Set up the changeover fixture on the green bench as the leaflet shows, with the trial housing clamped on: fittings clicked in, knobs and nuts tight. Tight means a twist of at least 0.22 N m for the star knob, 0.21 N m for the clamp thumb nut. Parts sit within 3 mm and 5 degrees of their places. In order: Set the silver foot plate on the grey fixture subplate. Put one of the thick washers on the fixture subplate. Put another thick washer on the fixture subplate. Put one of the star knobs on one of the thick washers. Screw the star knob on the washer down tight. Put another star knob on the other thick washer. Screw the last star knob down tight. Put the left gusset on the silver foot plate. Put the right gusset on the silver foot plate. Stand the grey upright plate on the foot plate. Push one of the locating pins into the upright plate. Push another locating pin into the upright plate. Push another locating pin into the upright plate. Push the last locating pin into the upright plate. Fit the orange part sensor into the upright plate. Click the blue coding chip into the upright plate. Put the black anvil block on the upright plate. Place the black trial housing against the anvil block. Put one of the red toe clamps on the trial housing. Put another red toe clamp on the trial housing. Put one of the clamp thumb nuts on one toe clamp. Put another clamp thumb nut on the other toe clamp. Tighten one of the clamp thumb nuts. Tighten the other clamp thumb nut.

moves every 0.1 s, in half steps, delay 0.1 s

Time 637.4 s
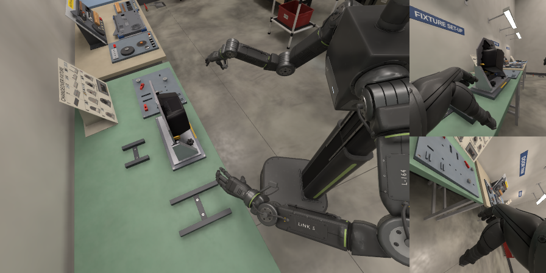C555 R498673498502594533409488539081t512489603i518589604m504590605r489590602l476588586e590657465 L508673324483562577587545483081t513511603i517414605m504411605r489410602l477413586e596623262

R512514565458522507500e492476536
R512514560462520505500
R510510549469516505500
R508506533479512505500
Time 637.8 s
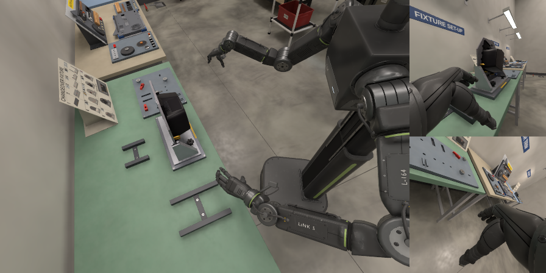C555 R500676508502600509415496553081t512489603i518589604m504590605r489590602l476588586e588653470 L508673324483562577587545483081t513511603i517414605m504411605r489410602l477413586e596623262

hold
hold
hold
R502498501
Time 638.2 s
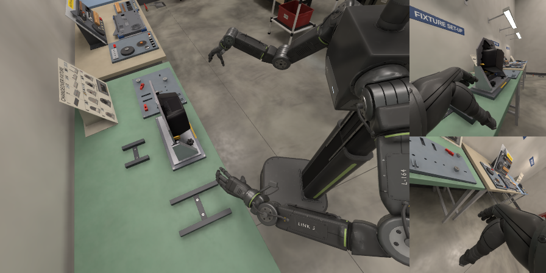C555 R500677511500600500418500557081t512489603i518589604m504590605r489590602l476588586e587652471 L508673324483562577587545483081t513511603i517414605m504411605r489410602l477413586e596623262

hold
hold
hold
R503500502 L502500501
R502500504
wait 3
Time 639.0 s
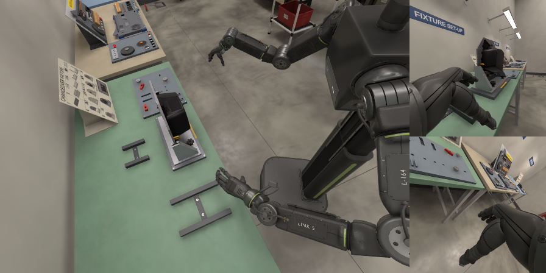C555 R500677512500600500418500557081t512489603i518589604m504590605r489590602l476588586e587652471 L508673324483562577587545483081t513511603i517414605m504411605r489410602l477413586e596623262

hold
L503498502
Li499496499m500513500r500507501l500501500
Li497496499m500539488r500528498l501517505
Li496497499m501547471r501550478l504542498
Lm502535461r502547458l505551476
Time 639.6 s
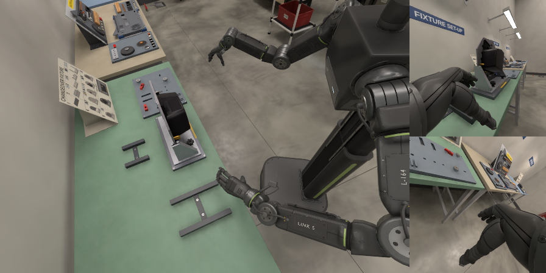C555 R500677512500600500418500557081t512489603i518589604m504590605r489590602l476588586e587652472 L508673325483562577587545483079t513511603i516412604m503428604r489420603l477418589e596623262

Lm502515469r501526460l503534461
Lr501506475l501513469
Ll500501485
Lr500500496l501500497
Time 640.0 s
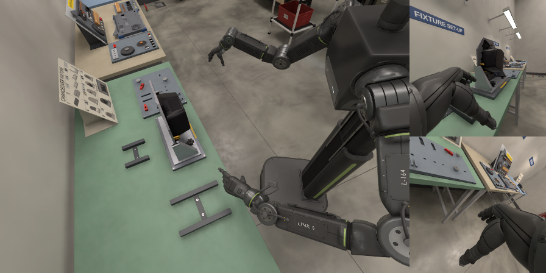C555 R500677512500600500418500557081t512489603i518589604m504590605r489590602l476588586e587652472 L508673325483562577587545483061t513511603i513411604m505463564r491466559l481468556e596623262

Rm500499500 Ll501500498
Ri498500500m500485499r500493501l500499501 Lr500500499
Ri497500500m500463489r500472498l502484506
Ri496500500m501452469r502450478l505457499 Ll500500499
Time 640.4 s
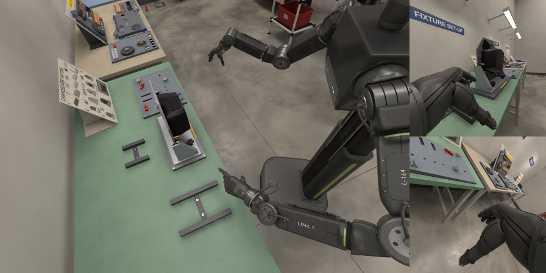C555 R500677512500600500418500557081t512489603i517589604m504580605r489585603l476587586e587652471 L508673325483562577587545483061t513511603i513411604m506463563r491466556l482468552e596623262

Ri497500500m501466462r503454458l506448476
Ri498500500m501484473r505475460l504464460
Ll500499499
Rm501498494r499499493l501500484
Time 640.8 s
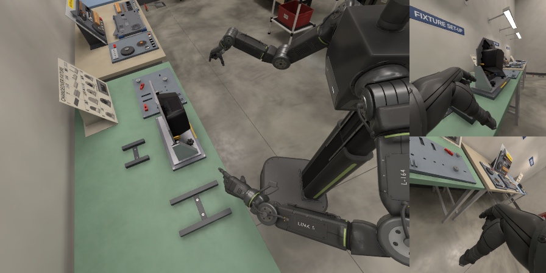C555 R500677512500600500418500557062t513489603i513589604m505537568r492534562l482532560e587652471 L508673325483562577587545483061t513511603i513411604m506463563r492466556l482468551e596623262

Rr500500496
Rr500500497l501500497
R502494501r500500498 L503494500
R502480501r500500499e497480500 L503480500e502488501
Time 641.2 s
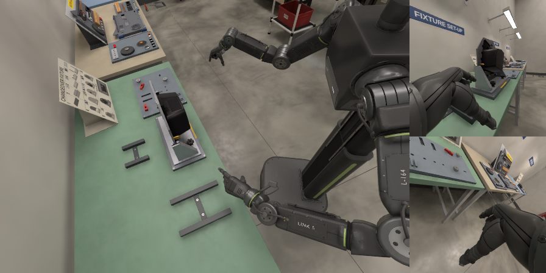C555 R500677512500600500418500557061t513489603i513589604m505536563r492534556l482532551e587652471 L508673325483562577587545483061t513511603i513411604m506463563r492466555l482467550e596623262

R502464501e497464500 L503464500e500472503
R503456500e497452500 L502456501e500460503
R503460500e498458499 L503460500e499462502
Re498472499 L502474501
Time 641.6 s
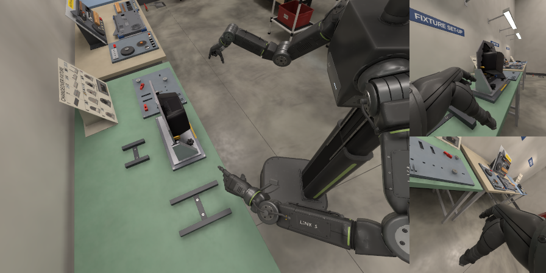C555 R500672512500600500418500557061t513489603i513589604m506536563r492534556l482532550e587647472 L508668324483562577587545483061t513511603i513411604m506463563r492466555l482467550e596619262

hold
hold
hold
hold
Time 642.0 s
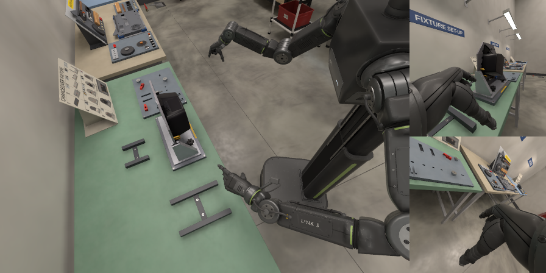C555 R500670512500600500418500557061t513489603i513589604m506536563r492534556l482532550e587644471 L508666325483562577587545483061t513511603i513411604m506463563r492466555l482467550e596616262

L504498501
hold
B501498502
B505493506
B511486513
B518479520
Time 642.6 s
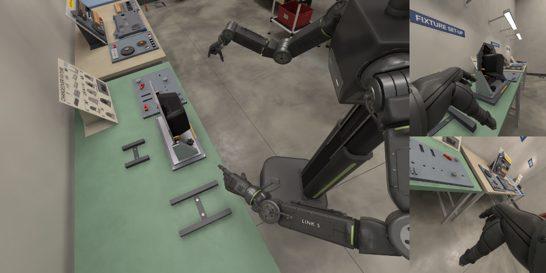C555 R499669512500600501418499557061t513489603i513589604m506536563r492534556l482532550e586644472 L508666324483561577587546483061t513511603i513411604m506463563r492466555l482467550e596616264

B523473527
L498498506 B528466533
B533461538
B538456543
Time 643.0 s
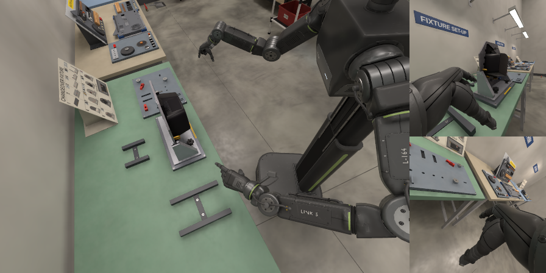C555 R482670514500600500413500550061t513489603i513589604m506536563r492534556l482532550e571644481 L505666328477562575589545490061t513511603i513411604m506463563r492466555l482467550e598616274

B541453547
B543450550
B545448551
B546447552
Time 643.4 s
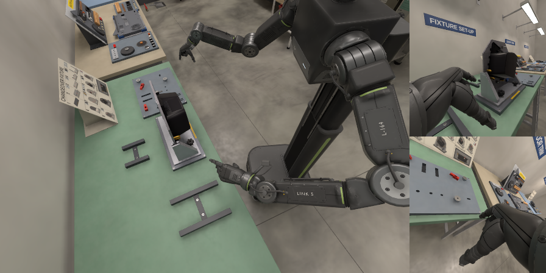C555 R451670515500600500407500538061t513489603i513589604m506536563r492534556l482532550e544644494 L500666334467562571589545502061t513511603i513411604m506463563r492466555l482467550e599616292

B546447552
B545448551
B543451549
B540454546
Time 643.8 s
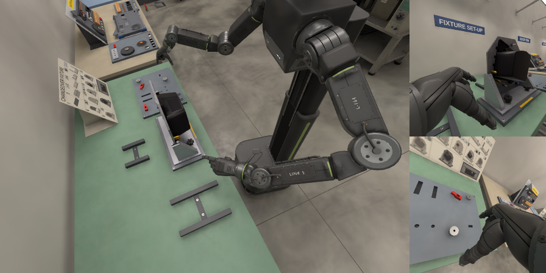C555 R416670511500600500403500523061t513489603i513589604m506536563r492534556l482532550e512644505 L493666340456562565588545516061t513511603i513411604m506463563r492466555l482467550e597616314

B536458542
B532462537
R506496499500500500500 B527468531
B522474525
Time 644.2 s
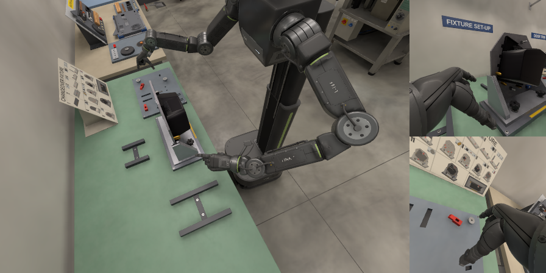C555 R388670503500600500401500510061t513489603i513589604m506536563r492534556l482532550e484644509 L486666343448562559585545527061t513511603i513411604m506463563r492466555l482467550e594616331

B516480519
B510487512
hold
hold
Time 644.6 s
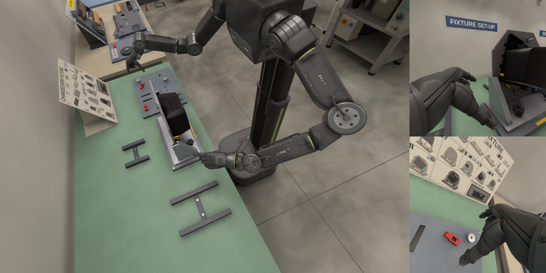C555 R376670499500600500400500504061t513489603i513589604m506536563r492534556l482532550e471644511 L483666344445562556583545532061t513511603i513411604m506463563r492466555l482467550e591616339

hold
hold
hold
hold
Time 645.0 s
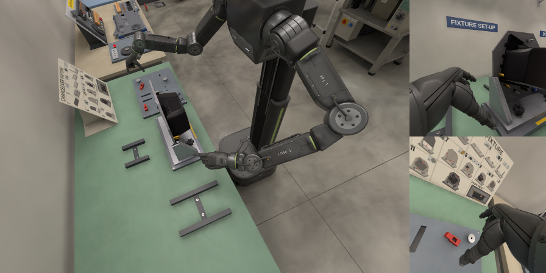C555 R377669498500600500400500504061t513489603i513589604m506536563r492534556l482532550e471644510 L484666344445561556583546532061t513511603i513411604m506463563r492466555l482467550e591616339

hold
hold
hold
hold
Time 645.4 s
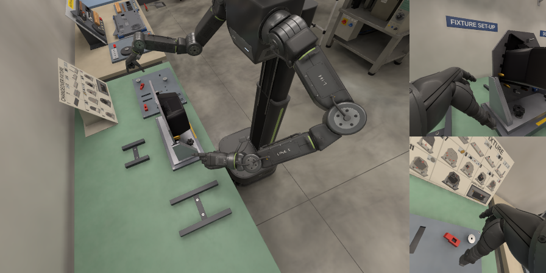C555 R376670498500600500400500504061t513489603i513589604m506536563r492534556l482532550e471644510 L483666344445562556583545532061t513511603i513411604m506463563r492466555l482467550e591616339

hold
hold
hold
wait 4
R502514501t500511502i500495502
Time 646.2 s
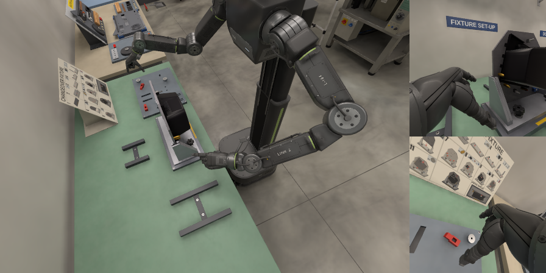C555 R376670498500600500400500504061t513489603i513589604m506536563r492534556l482532550e471644510 L483666344445562556583545532061t513511603i513411604m506463563r492466555l482467550e591616339

R502530501t500516502i500490502
R503552500t500516501i500489501
R503568500t500512500i500488500
R503578500500502500500t500511500i500490500
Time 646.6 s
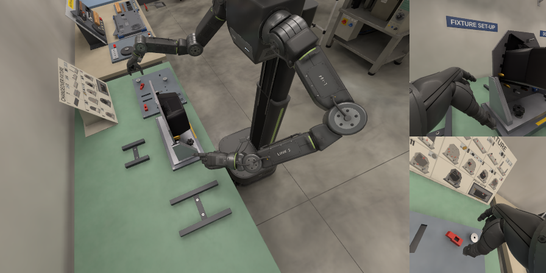C555 R376675498500600500400500504040t513505605i513578606m506536563r492534556l482532550e472645510 L483666344445562556583545532061t513511603i513411604m506463563r491466555l482467550e591616339

R504578501i500489500
R504564501t500508499i500496500m500500499
R503550502t501522495i501482497m500500498r500500498l500500498
R502528501t500501500i500497500m500501500r500500499l500501500
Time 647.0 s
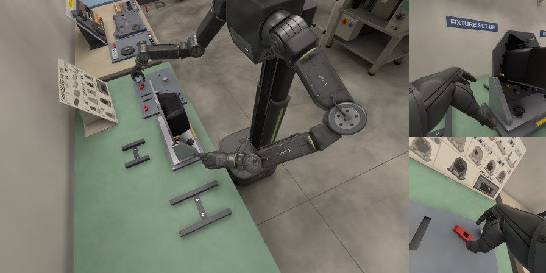C555 R376688498500600500400500505024t513516604i513567606m506536562r492534556l482532550e473646509 L483666344445562556583545532061t513511603i513411604m506463563r491466555l482467550e591616339

Rt501510498i501485497m500500499l500501499
Rt500490502i499505501m500500501r500500501l500500501
R502500501
hold
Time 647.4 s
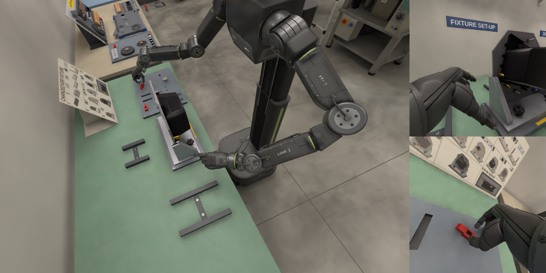C555 R376690498500600500400500505014t513521604i513558605m506536562r492534555l482533550e474646508 L483666344445562556583545532061t513511603i513411604m506463563r492466555l482467550e591616339

hold
hold
R500512503
R499526502t500505500i500497500
R499534502t500506500i500494500
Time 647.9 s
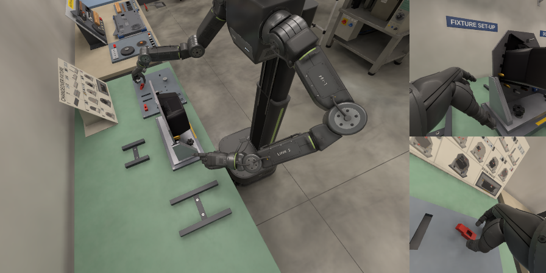C555 R376691498500600500400500505022t513515605i513563605m506536562r492534556l482533550e474647508 L483666344445562556583545532061t513511603i513411604m506463563r492466555l482467550e591616339

R499532502t500506500
R502522501t500505500i500494500
Rt500504500i500494500
R503504502t499504500i500494500
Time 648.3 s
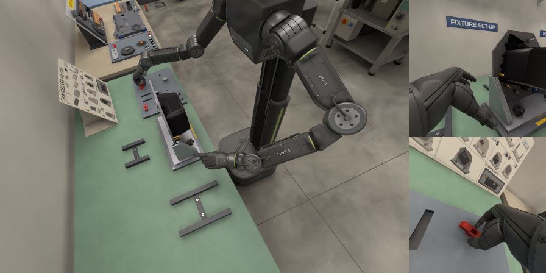C555 R376696498500600500400500505013t513522605i513557606m506536562r492534556l482533550e473646508 L483666344445562556583545532061t513511603i513411604m506463563r492466555l482467550e591616339

Rt500504500i501494500
Rt500505500i501494500
Rt500504499i501494498
Rt501512496i502487495m500500498r500500498l500500498
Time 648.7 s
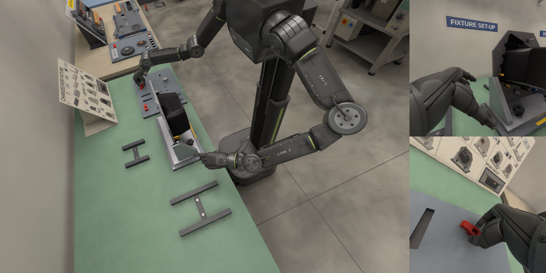C555 R376697498500600500400500505007t513525605i513553606m506536562r492534556l482533550e473646508 L483666344445562556583545532061t513511603i513411604m506463563r492466555l482467550e591616339

Rt502519492i503480491m500500497
R502490501t502521492i503480492r500500497l501500498
R502476501t502522492i504480492m500500497l501501498
R502452501499498502500t502521492m500500497r500500498
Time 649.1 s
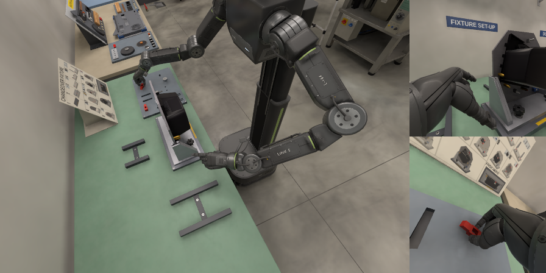C555 R376697498500600500400500505005t513526604i513551605m506536560r492534554l482533548e473646508 L483666344445562556583545532061t513511603i513411604m506463563r492466555l482467550e591616339

R504428498r500500498l500500498
R515414486504492508500m500500497r500500498l500500498
R533416467511484515500
R550424450517476524500i504479491m500500497r500500498l500500498
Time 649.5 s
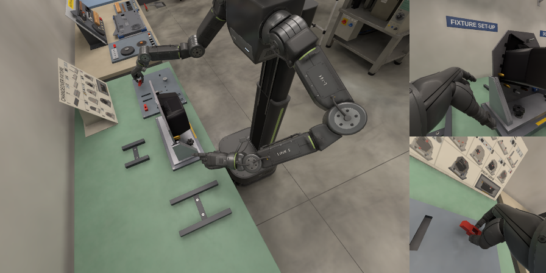C555 R376687497499600500400499504005t513526604i513551606m506537557r492534551l482533546e474647509 L483666344445562556583545532061t513511603i513411604m506463563r492466555l482467550e591616339

R561430438519470528500
R566434434521468529500
R567438433521468529500m500501498r499501498l500501499
R567440433521468529500
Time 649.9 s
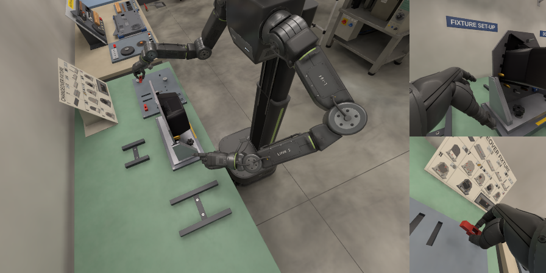C555 R385674488483598510402484488005t513526604i513551605m506537554r492534549l482533544e484653511 L483666344445562556583545532061t513511603i513411604m506463563r491466555l482467550e591616339

R565440433521468529500
R566440434521468529500
R566440434521468532500
R566440434521466532500
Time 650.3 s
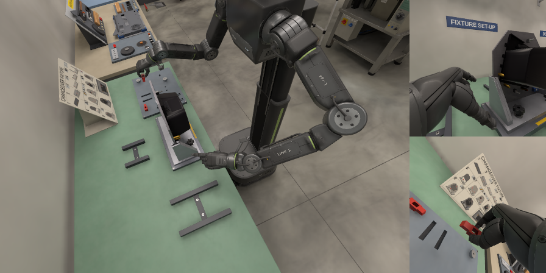C555 R395664477464592517410471468006t513526604i513551605m506538553r491535548l482534543e492656514 L483666344445562556583545532061t513511603i513411604m506463563r492466555l482467550e591616339

R565442436521466532500
R565442436521466529500
R564442438521468529500
R564444438521468529500
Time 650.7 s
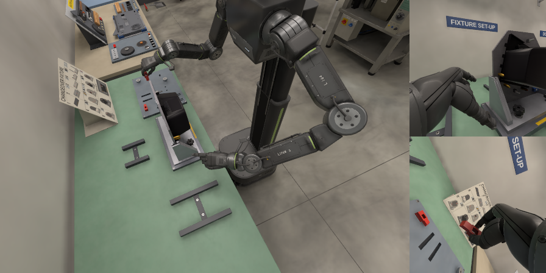C555 R405654466445581519424461448006t513526604i513551605m506538552r491535548l482534543e497658516 L483666344445562556583545532061t513511603i513411604m506463563r491466555l482467550e591616339

R564446438522468531500
R564452438521468532500
R564458438521466532500
R564466438521466532500
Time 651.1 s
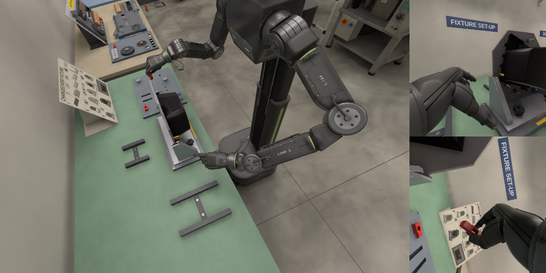C555 R415645455428567518442457431006t513526604i513551605m506538552r491535548l482534543e499658518 L483666344445562556583545532061t513511603i513411604m506463563r491466555l482467550e591616339

R563474439522466531500
R563480439521468529500
R561482438521468529500
R563484439520468531500
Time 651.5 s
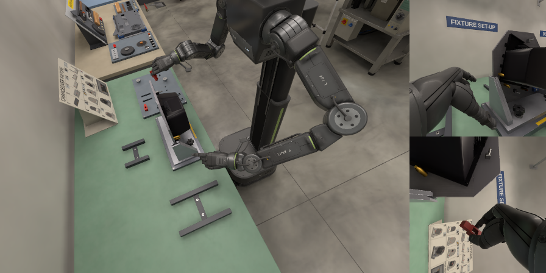C555 R425639445415552510465458416006t513526604i513551606m506538552r491535548l482534543e500658520 L483666344445562556583545532061t513511603i513411604m506463563r491466555l482467550e591616339

R562486441521466532500
R562486441522466531500
R562484441522466531500
R560484440522468531500
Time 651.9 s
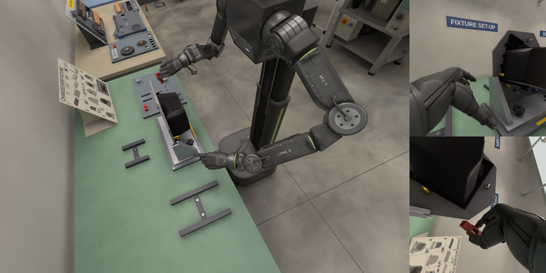C555 R435636434406535499488465407005t513526604i513551606m506538552r491535548l482534543e500657521 L483666344445562556583545532061t513511603i513411604m506463563r491466555l482467550e590616339

R560484440521468532500
R560484440521468532500
R559484441521466529500
R559484441521466529500
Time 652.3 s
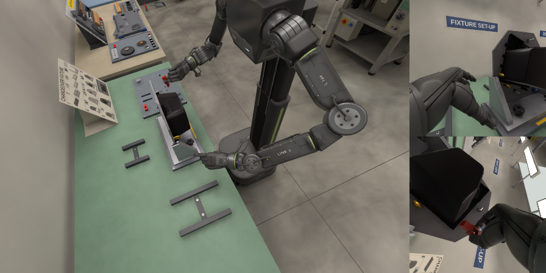C555 R445633423403519485510477403005t513526604i513551606m506538552r491535548l482534543e496657520 L483666344445562556583545532061t513511603i513411604m506463563r492466555l482467550e590616339

R558484443522466531500
R542486441519470528500
R512488445515474523500
R483492451511482515500
